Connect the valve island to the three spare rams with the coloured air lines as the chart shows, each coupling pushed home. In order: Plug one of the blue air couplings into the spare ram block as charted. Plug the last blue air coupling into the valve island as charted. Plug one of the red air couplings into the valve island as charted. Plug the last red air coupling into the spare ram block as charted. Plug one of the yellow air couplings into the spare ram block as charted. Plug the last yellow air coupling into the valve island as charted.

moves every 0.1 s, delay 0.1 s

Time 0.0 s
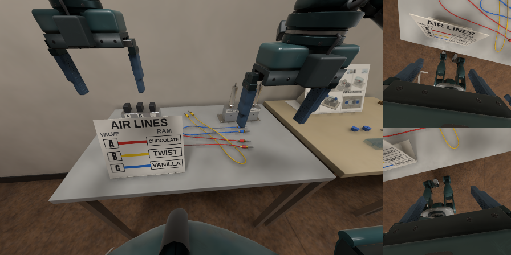C539 R539538300500600499600500508110e606517294 L458528317501600500600499508110e398500279

hold
R500498500 L500498500
R500492500e500492500 L500492500e500492500
R500483500e500483500 L500483500e500483500
R500476500e500477500 L500476500e501477500
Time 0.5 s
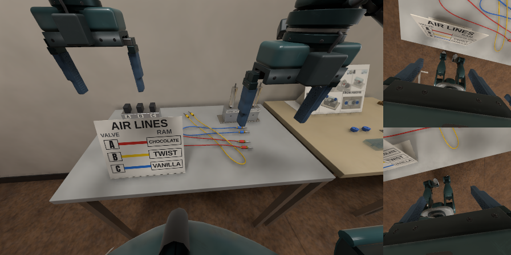C540 R539538300500600499600500508110e606518294 L458527317501600500600499508110e398501279

R500474500e499477500 L500474500e501477500
R500475500e499477500 L500475500e501477500
R500478500e500478500 L500478500e500478500
R500479500e500479500 L500479500e500479500
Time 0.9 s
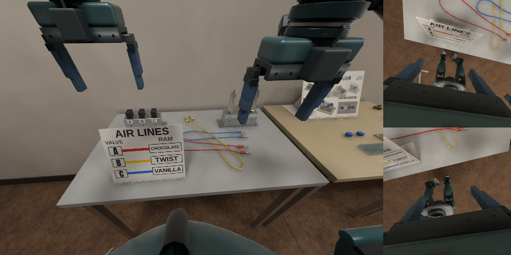C539 R539537300500600499600500508110e605517294 L458526317501600500600499508110e399500279

R500480500e500480500 L500480500e500480500
R500481500e500480500 L500481500e500480500
R500484500e501481500 L500484500e499481500
R500490500e502486500 L500490500e498486500
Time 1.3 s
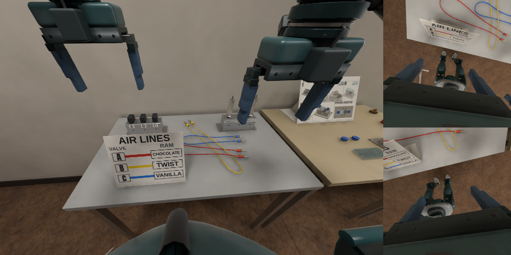C539 R539537300500600499600500508110e605517294 L458527317501600500600499508110e399500279

hold
hold
R500500500
hold
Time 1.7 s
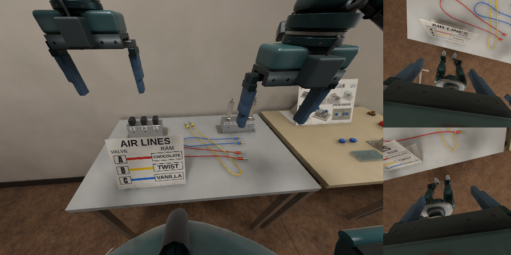C540 R539538300500600499600500508110e606517294 L458528317501600500600499508110e398500279

hold
R493509506500503500489e499496500 L503500499498496493497e494498493
R486519514500506500471e496491499 L507501499496491484491
R480529519501509499500e493489502 L514500498494486476500e483510491
R477537522501510499460e487497509 L523497498491483472492
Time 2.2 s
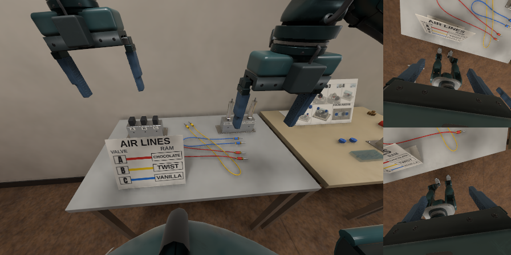C539 R536542303500600499600500503097e605516294 L459528316512599497598489515101e395501277

R474547524501511499500e482507517 L531488498487480467500
R471556524502512499460 L536481500484478463492
R470561521503511499462 L535472503481476463500
R470562516504510499470 L531465506478476464492
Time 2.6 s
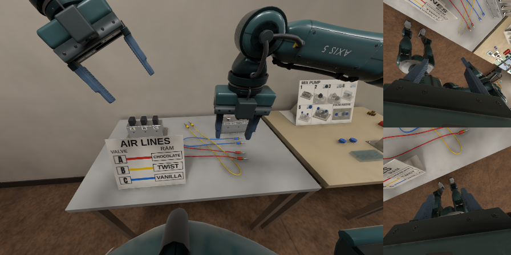C540 R524565314503600501599497485056e595520303 L473522316562578490570450550085e387510275

R472562510505508500500 L526460511476477465500e489516496
R473560505505506501500 L520458516474477466493e490514495
R477553501504505501500 L513457522472477467500e491514496
R480545498503503501500 L506458527470478468492e493512497
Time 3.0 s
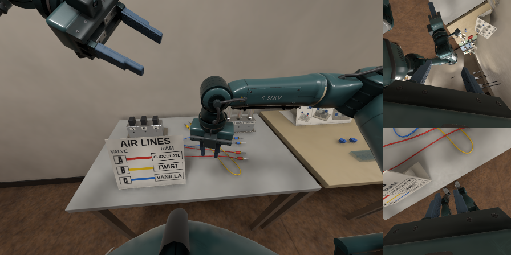C539 R514588317505600506597497476031e586528309 L482508320591541495527450582070e384515274

R484534497503502502500 L500461531469480469500e494510497
R489525497 L495465535468480470493
R494513497 L489471539467481470500
L484478541466482471492
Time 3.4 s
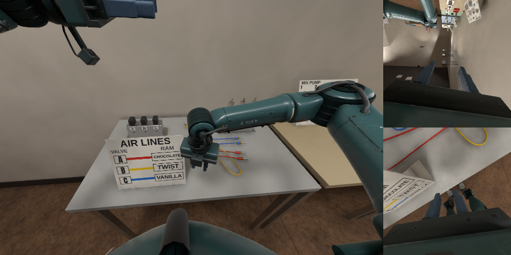C539 R507604316503600509596499472031e579536313 L482489335598495519480498598054e381520273

R500500500 L480486543465482472500
L478493544464482473493
R500500500 L476503544463483473500
L474512542463483474493
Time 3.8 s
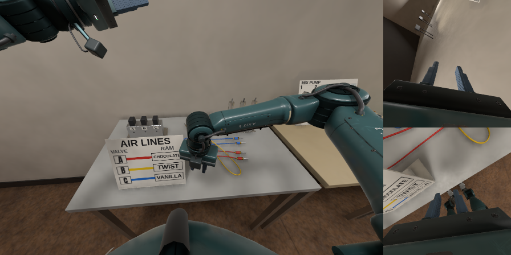C539 R507604316503600509596500472031e579536313 L475484351585477547469550581039e381520272

L474521540463483475500
L474529536462483475500
L476539530462483477500
L477546525462482478500e508478496
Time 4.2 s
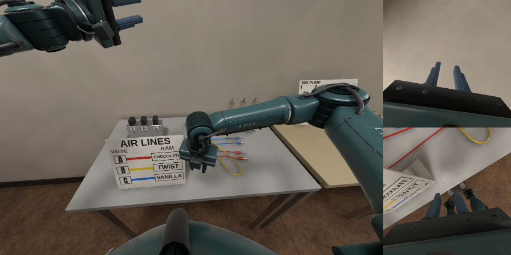C539 R507604316503600509596500472031e579536313 L463495370560487579486596526032e382512270

L479552517461481479500e510479498
L481558509460481480503
L485561499460481482500
L487564489459480484495
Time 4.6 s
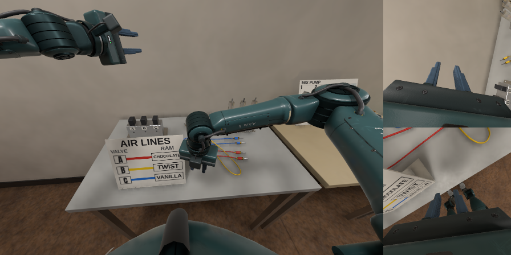C539 R507604316503600509596500472031e579536313 L455517376538522590517594470035e386504270

L490564478458479486500e510489504
L493563468458479488500e510491506
L495557458458479492500e509493506
L496550451460480495500e509495507
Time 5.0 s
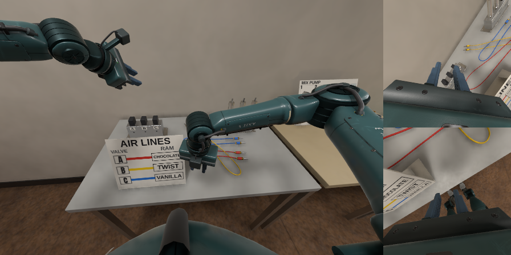C539 R507604316503600509596500472031e579536313 L451544366522567571548556432030e390501271

L497540450464482497500e508496506
L498528454469486500500e508496505
L498517462476490501500e507496504
L499510472483493502500
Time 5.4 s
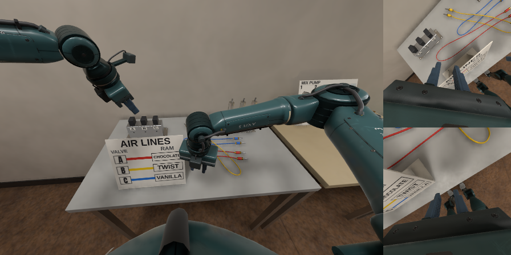C539 R507604316503600509596500472031e579536313 L450559348512592538565522427030e392500273

L499505484490496501500
hold
hold
hold
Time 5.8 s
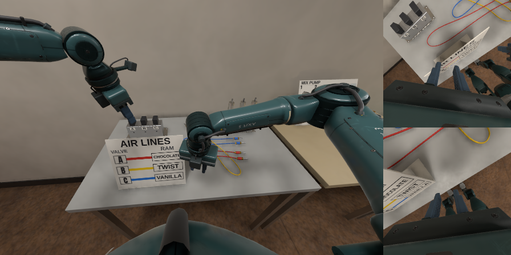C539 R507604316503600509596500472031e579536313 L449562340509597522569510429030e394499274

B501500499
B507498491
B518495476
B531491459
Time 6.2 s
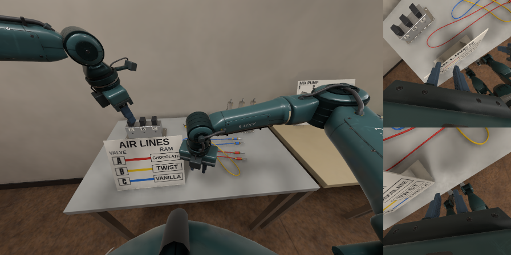C539 R507604317503599510596500472031e579536314 L449561340509597523569511429030e394499275

B541488445
B548486436
B551484431
B551484431
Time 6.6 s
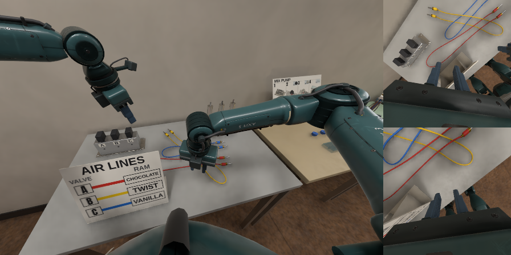C539 R507604316503600509596500472031e579536313 L449561340509597523569510429030e394499274

B547485436
B540488446
B530491459
B518495476
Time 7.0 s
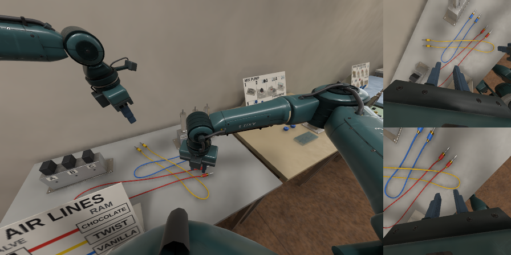C540 R507604316503600509596500472031e577536312 L449562340508597522569510429030e392499270

hold
R499499498501500500500
hold
hold
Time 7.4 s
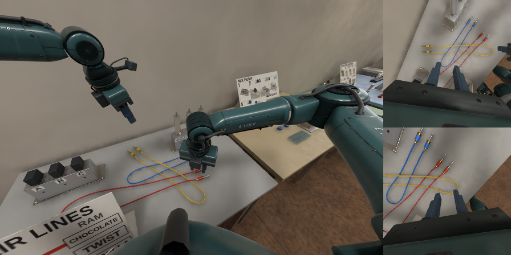C539 R507604316503599510596500472031e579536313 L449561340509597523569511429030e394499274

hold
hold
hold
R500505511502506499500 L500511499500501500500
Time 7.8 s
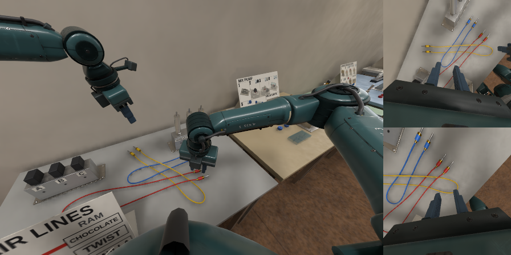C539 R507604316503599510596500472031e579536313 L449561340509597523569511429030e394499274

R500511523504513499500 L500524500501502500500
R500517534505519498500 L500536500501503499500
R500519541506523497500 L500542500501504499500e492523510
R500523548507528496500 L500550500501505500500
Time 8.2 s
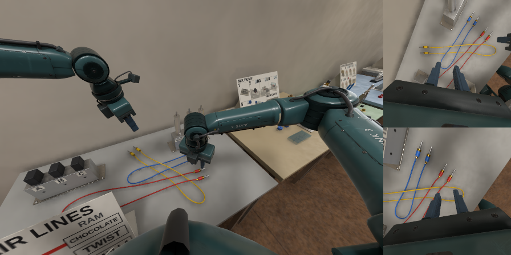C539 R507610327508599514588500453031e576538314 L449572340510597523567511427030e392503275

R500525552507531495500 L500556500501505499500e494531513
R501526553507531494500 L500557499501505499500e493533511
R501525548506528494500 L500552499502505499500
R501525538505522495500 L501544499501504499500
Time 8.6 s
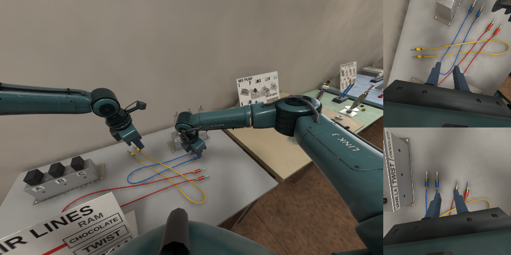C540 R507620348523596516560499420031e564544316 L449596340512596524562512422030e389515281

R501526525503516496500 L501536499501503500500e496527506
R500524514502508498500 L501527500501503500500
R499519505 L500519500
R500511501501500500500 L500510500
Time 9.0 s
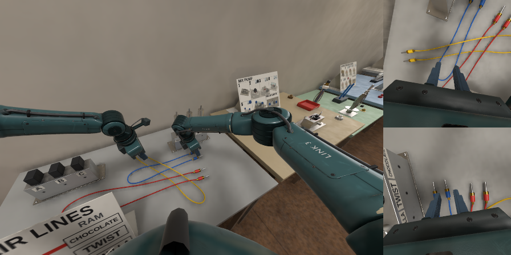C540 R508630358531594514543500410031e552552315 L450610340514596524558512419030e389526284

hold
R500500500
hold
R500501500
R499509500
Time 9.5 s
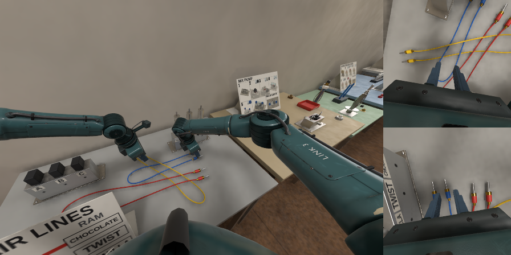C539 R508632358531594515543500410031e551554315 L449612340514596525558513419030e389528284

R497517500
R497521500
R497520500500501500500
R499516500
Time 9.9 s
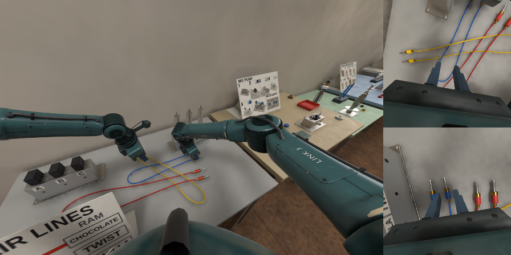C539 R507640358531594515542500409031e548558314 L449612340513596525558513419030e389527284

R499509500
R500504500
hold
hold
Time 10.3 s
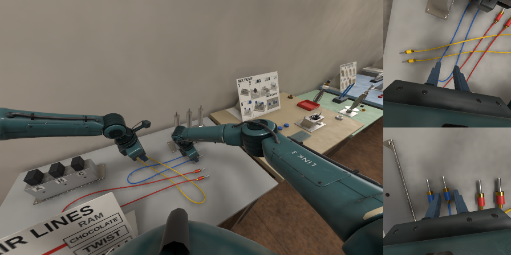C539 R506643358531594515542500409031e547560313 L449612340513596525558513419030e389527284

R500500500500500500469
hold
hold
hold
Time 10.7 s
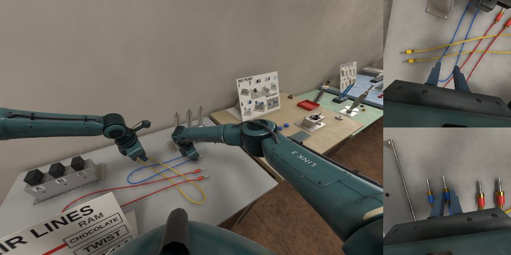C539 R506643358531594515542500409015e547560313 L449612340513596525558513419030e389527284

hold
hold
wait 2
R502492498501500501500
R504485495502501502500
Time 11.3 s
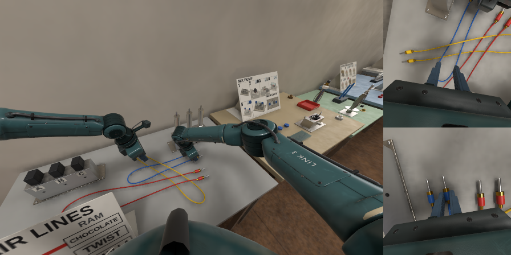C539 R506643358531594515542500409013e548559313 L449612340514596525558513419030e389527284

R507481491504503504500
R509482486505505504500 L502500501
R512484479507507506500 L511503505501502500500
R513487473508508507500 L522505510501503500500
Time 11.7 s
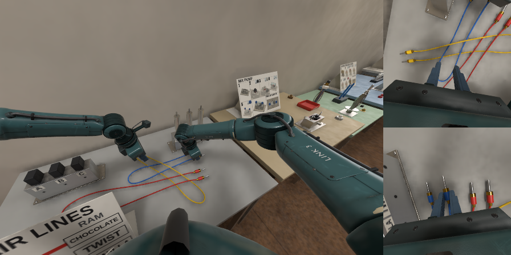C539 R510635353527594520537509408013e561553315 L450612340514596525558513419030e390528286

R514492469510509507500 L532507515501504499500
R513496468511509507500 L540508520501505499500e531506525
R510499468510509506500 L547511523501505499500e539510528
R508499470509508506500 L553512526502506499500e547512529
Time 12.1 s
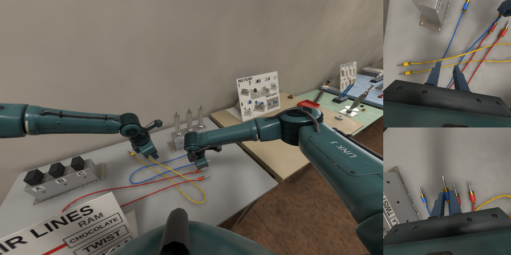C539 R515632340520593531524526406013e573551314 L465615347516595525552513416030e403531296

R506500474508507505500 L556512527502506499500
R505501478507506503500 L556512527502507499500
R504500483505504502500 L553513525502506499500
R502500488504503502500 L549514524502506499500
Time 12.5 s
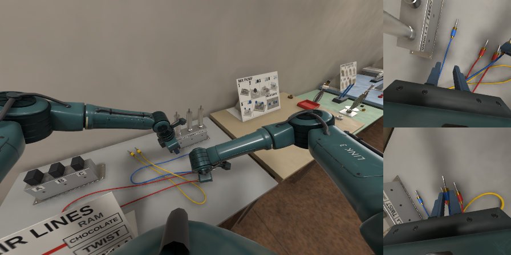C539 R517631329518590540513538408013e577553312 L488620358520595525545514412030e424539305

R501500493 L539516521502505499500e542521507
L528518517502504499500
L514518512
L504517507
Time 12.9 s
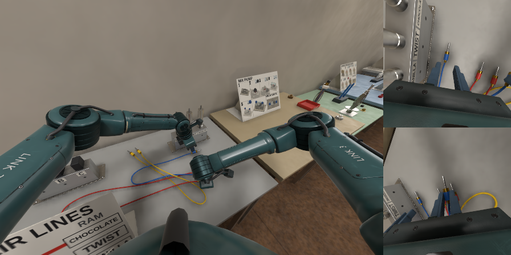C540 R518631327518589542510541409013e577554312 L503627366522594525539515409030e439548307

R500500500 L499511504
hold
hold
hold
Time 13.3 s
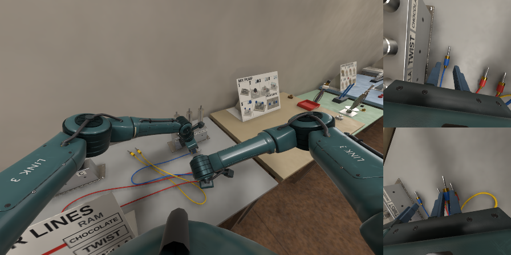C540 R518631327518589542510540409013e577554312 L503631367523594526539516409030e440551306

hold
hold
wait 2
L503507503499499500500
L506515507498499500500
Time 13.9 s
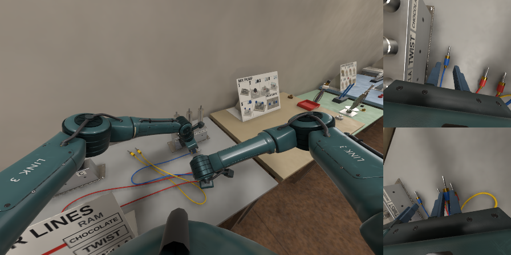C539 R518631327518589542510540409013e577554312 L503631367522594526539516409030e440550307

L507520506497499500500
L504519505
L502514503
L501509501
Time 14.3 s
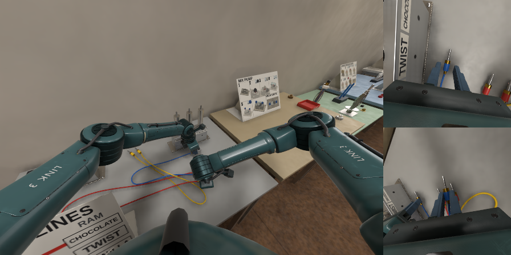C540 R518631327518589542510540409013e577554312 L505639370522595523541513409030e448559305

hold
L500501500
hold
L499500500500500501470
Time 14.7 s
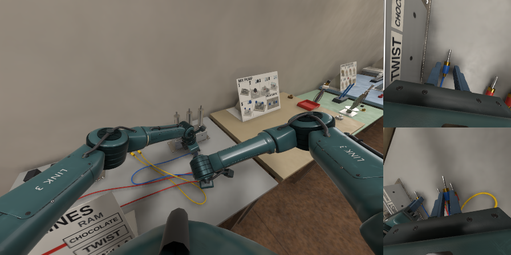C539 R518631327518589542510540409013e577554312 L506641370522595524541513410030e448560305

hold
L500500500500500500500
L500500501
hold
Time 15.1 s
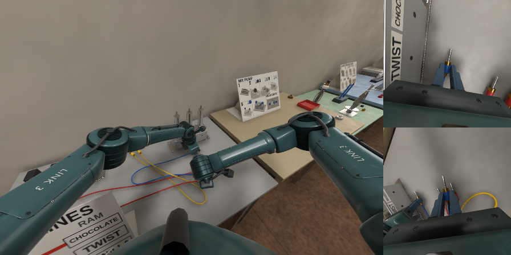C539 R518631327518589542510540409013e577554312 L505641370522595524540513410013e449560304

hold
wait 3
R510499506499499499500 L502494499
R522498512497498498500 L504487498
R533497517495496497500 L506480498500500499500e496484504
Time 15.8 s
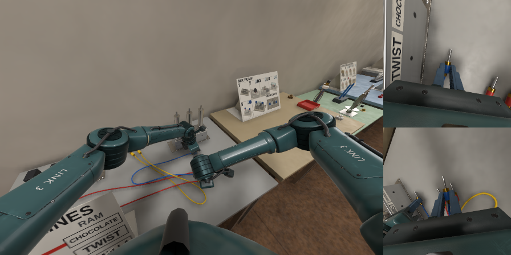C540 R521631328518589541512539409013e581552311 L506639370522595524541513410013e448558305

R538494519494495496500 L509477497499500498500
R543489521494495496500 L513471497499500497500
R545485520493496495500 L517467496500500497500
R545480518493496494500e529477485 L520463497500500496500e498489502
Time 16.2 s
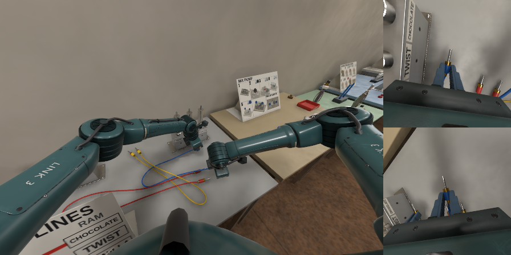C540 R537628336520592534520531407013e595545306 L511629369525594523541511409013e447551306

R544474516493496494500e526476484 L522460497499500495500e501481501
R540469512493495495500e525477483 L523459496499500494500e503475502
R537464509493495495500 L525455496500500493500e504475502
R532460504494495495500 L524454495499499493500
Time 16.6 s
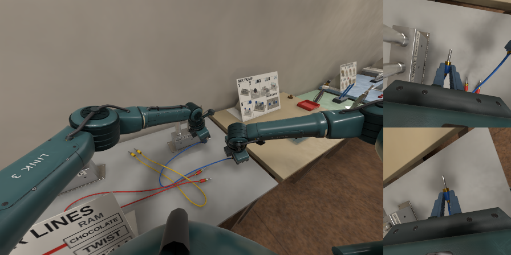C540 R555616342525593526528519406013e605535298 L520611367532592523542508409013e447542307

R525455500494494495500 L522452496499498494500
R518452494493493495500 L518452496499498494500
R513452491493494496500 L515453496500497494500e501476499
R508457491494495497500 L512459497500497495500
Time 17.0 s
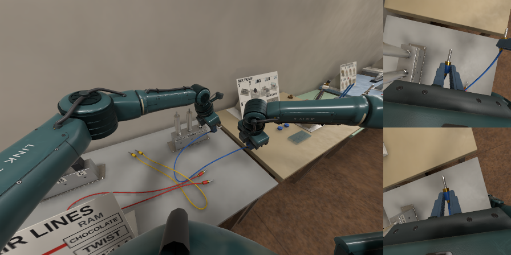C540 R564600342528594521537510407013e610529293 L528593365539589522544503410013e448536307

R505462491495495497500 L510465498500498496500
R504472493496496498500 L507475499500498497500
R503480495497497499500 L504481500
R501490498499499499500 L502491499
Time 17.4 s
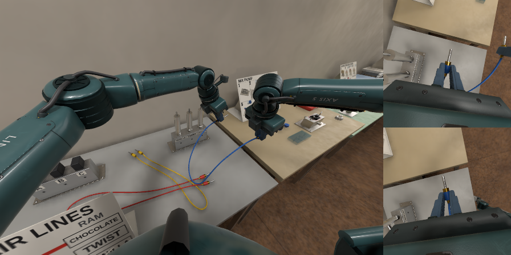C539 R567583338530594516544501410013e613523289 L532577364544587524548500412013e449528306

hold
R500500500
hold
hold
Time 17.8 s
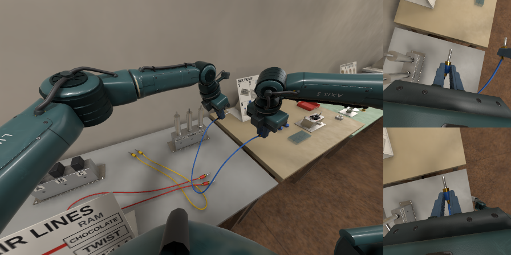C540 R567581338531594516545500410013e613522289 L533576364544587524548500412013e449527306

hold
hold
hold
hold
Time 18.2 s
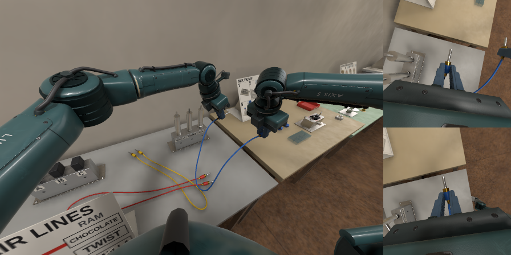C540 R567581338531594516545500410013e613522289 L533576364544587524548500412013e449527306

hold
hold
hold
hold
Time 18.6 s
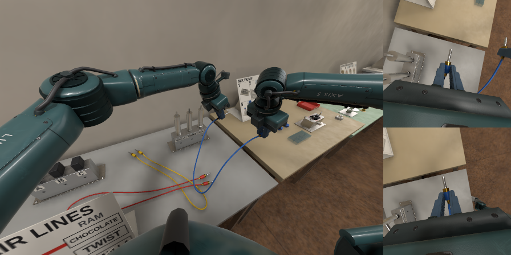C539 R567581338531594516545500410013e613522289 L533576364544587524548500412013e449527306

hold
hold
hold
R496500501500497500500 L489500497500497500500
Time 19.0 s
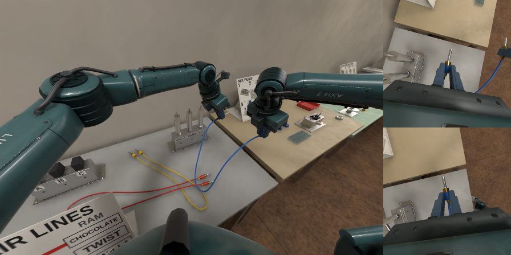C539 R567581338531594516545500410013e613522289 L533576364544587524548500412013e449527306

R491500503500494500500 L477501492499494500500
R486500504500491500500 L465502488499491501500e462485496
R484500505500489500500 L457503485499490501500e458483494
R482500506500487500500 L450503483499488501500e453483490
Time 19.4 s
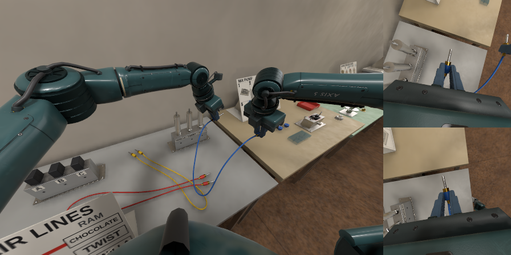C540 R564581339530594518551500414013e611522290 L524576361541587527555500416013e439524305

R480499507500485500500 L445504481498487502500e451486486
R478499507500485500500 L442504480498486502500e452486482
R478500507500485500500 L441504479498485502500e452487478
R479500506500485500500 L442503479498486501500e455489476
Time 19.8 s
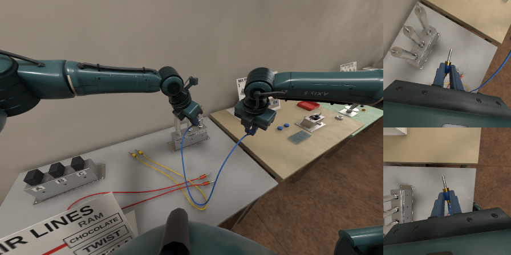C540 R555581342525594524570500428013e606521295 L499578353533588534571500430013e413516297

R478501507500485501500 L442504479498486502500e458492474
R477503507500484500500 L441506479498485502500e459496472
R475505507500483500500 L442509478498484502500e461500470
R473508507500483500500e486500510 L443512478497483502500e464503470
